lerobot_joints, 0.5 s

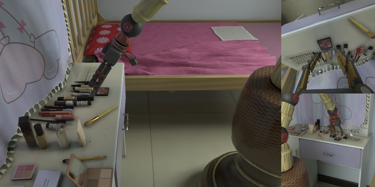R joints -38 32 18 88 18 10 -10, 631 483 63, 38 36 -85, -54 84 11, 69. Torso joints 102. Camera -75 952 607, 56 -57 -59, -72 -70 0
{"j1.pos": -37.7, "j2.pos": 31.9, "j3.pos": 18.1, "j4.pos": 88.5, "j5.pos": 17.8, "j6.pos": 10.2, "j7.pos": -9.9, "grip.pos": 53, "t1.pos": 102.3}

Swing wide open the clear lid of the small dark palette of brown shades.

{"j1.pos": -37.7, "j2.pos": 31.9, "j3.pos": 18.1, "j4.pos": 88.5, "j5.pos": 17.7, "j6.pos": 10.2, "j7.pos": -9.8, "grip.pos": 35, "t1.pos": 102.3}
